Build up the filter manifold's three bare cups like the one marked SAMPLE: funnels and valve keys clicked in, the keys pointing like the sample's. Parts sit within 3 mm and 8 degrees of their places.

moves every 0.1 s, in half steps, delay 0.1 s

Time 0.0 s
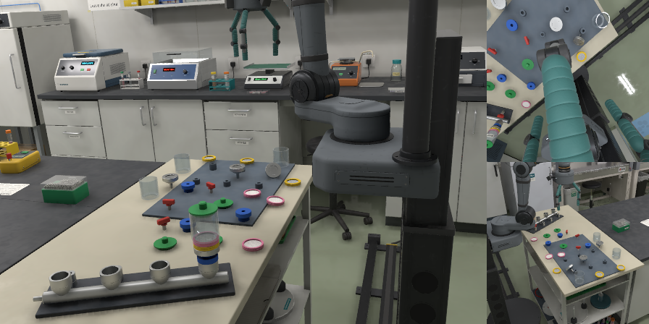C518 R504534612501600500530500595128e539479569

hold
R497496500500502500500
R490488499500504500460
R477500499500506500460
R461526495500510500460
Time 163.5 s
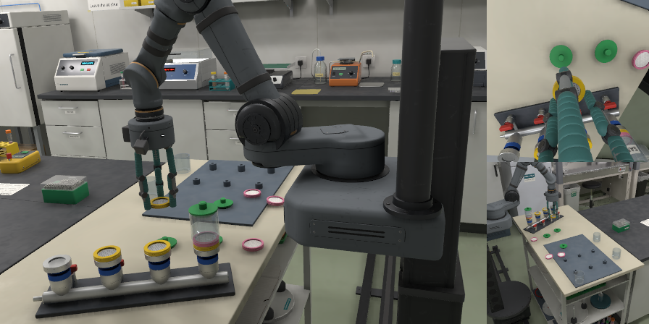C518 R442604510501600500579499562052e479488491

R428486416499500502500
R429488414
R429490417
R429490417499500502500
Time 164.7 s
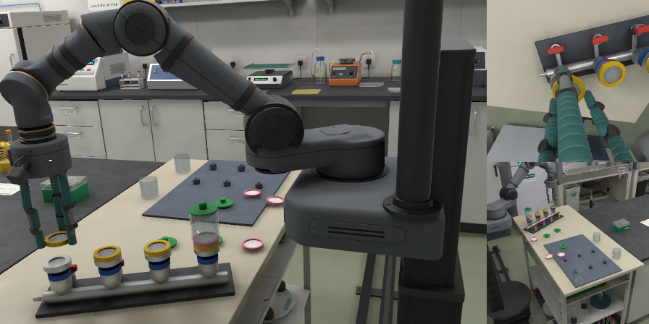C518 R401601462501600500579499561052e456504464

R493524496
R499516502
hold
hold
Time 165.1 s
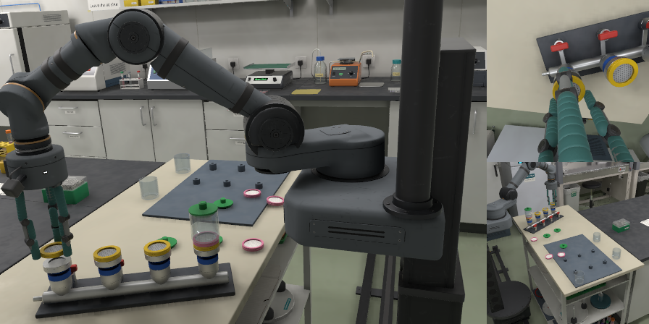C518 R399605461500600500580500560052e453507463

hold
R500500500
R500502500
R500508500
R500514500
R500518500
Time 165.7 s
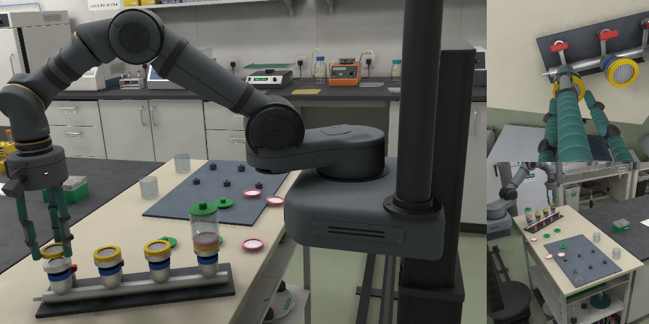C518 R399606461500600500580500560052e453507463

R500518500
R500514500
R500510500
hold
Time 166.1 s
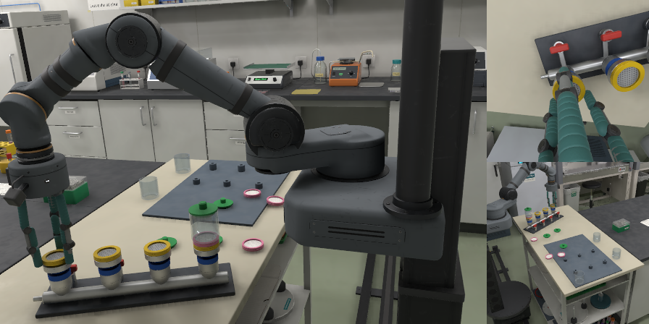C518 R399610461500600500580500560052e452509463

hold
R500504500500500500515
R498504499500500500514
hold
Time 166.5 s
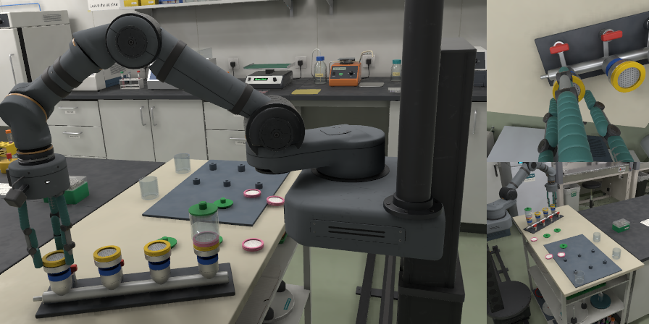C518 R399610461500600500580500560054e452509463

R501502498
hold
R500498500
hold
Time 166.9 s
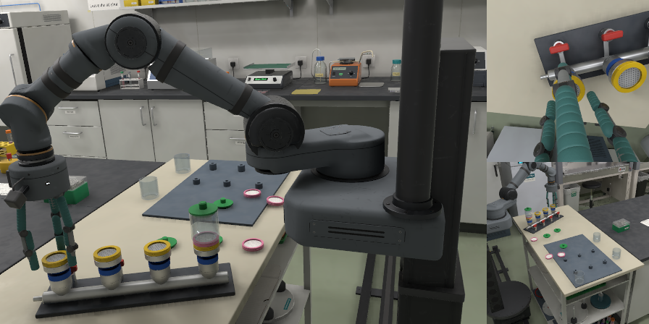C518 R399610461500600500580500560066e452509463

hold
hold
R500486500
R503472503
R512464516
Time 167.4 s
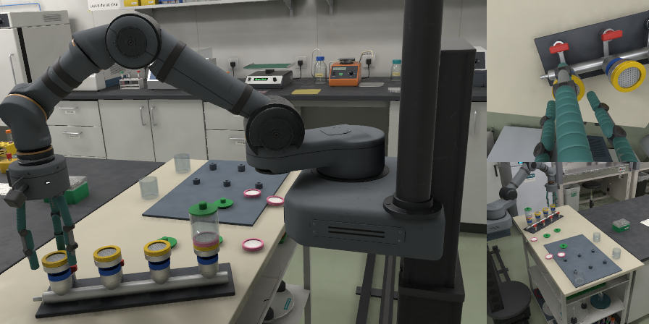C518 R399609461500600500580500560066e452509463

R526466534
R542478561
R558492580
R565502589
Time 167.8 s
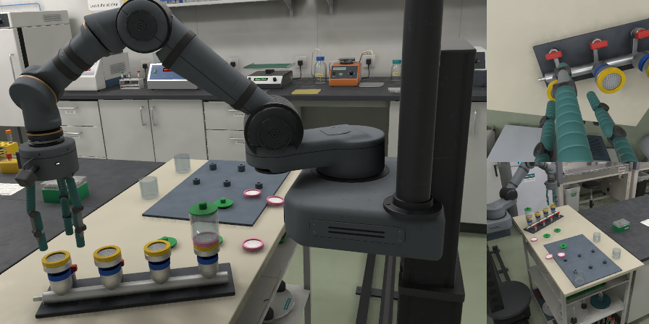C518 R405603468500600500580500560066e458501467

R565504589501500498500
R567508590e535476542
R565510589
R565512586
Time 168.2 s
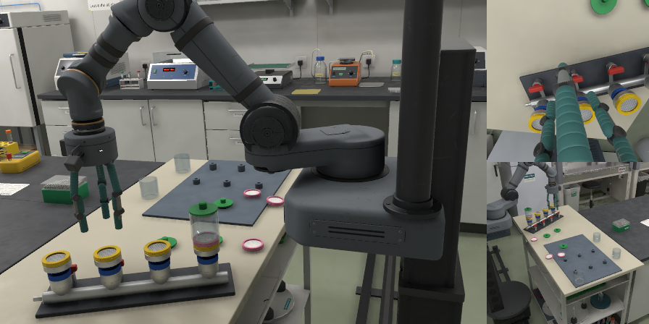C518 R419603487499600500580501560066e466494477

R564512588
R567514590
R567514588
R565514589
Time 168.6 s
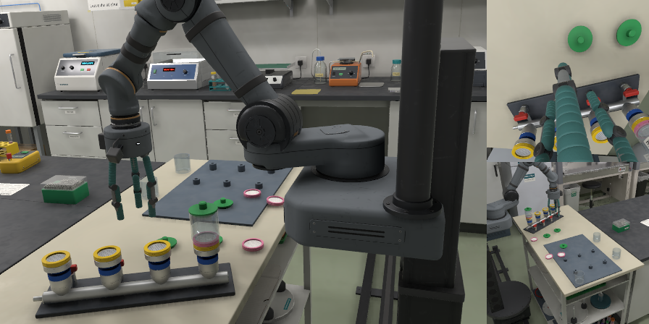C518 R434606506500600500580501560066e473491488

R565514589
R565514589
R565514589
R565516589
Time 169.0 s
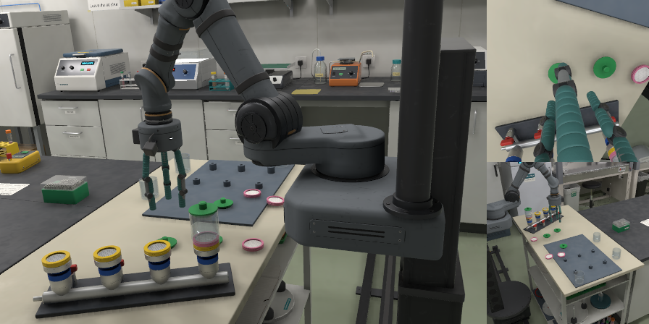C518 R448609525500600499580501560066e478490501

R564516588
R567516588
R568516589
R565516589
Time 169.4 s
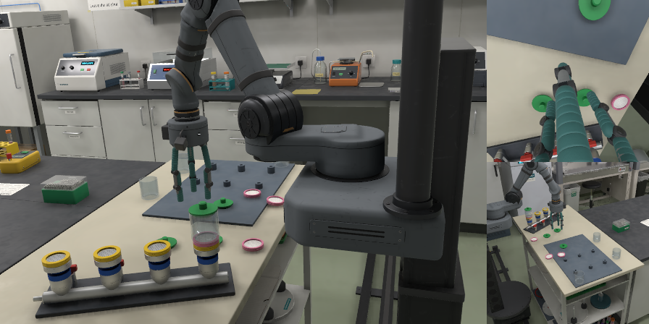C518 R462613544500600499580501560066e484492516

R564516588
R565516589503500500500
R567518588
R565518586
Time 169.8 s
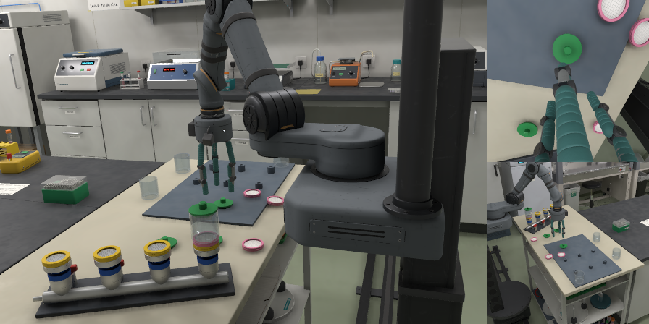C518 R477616563500600499580501560066e492495531

R564520588
R562522584
R558524577
R545526561
